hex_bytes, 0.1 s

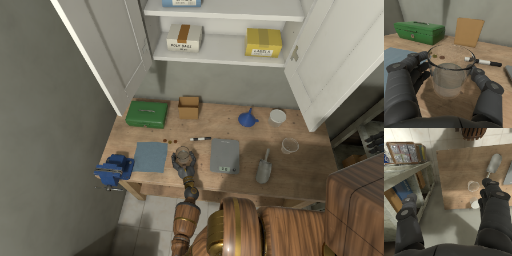R 726 696 330, 0 100 0, -99 0 11, 126, tips 0 -75 145, 23 74 147, 0 74 147, -23 74 147. L -80 1087 474, -23 13 96, 97 0 23, 77, tips 0 49 145, 23 -46 147, 0 -46 147, -23 -46 147. Camera 1145, -2 85 52, 100 2 0

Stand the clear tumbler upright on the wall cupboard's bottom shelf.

8008008008008008000008008008008008008008008008008008008007FD7FF8198008008007D080083D801800832800800832800800832800
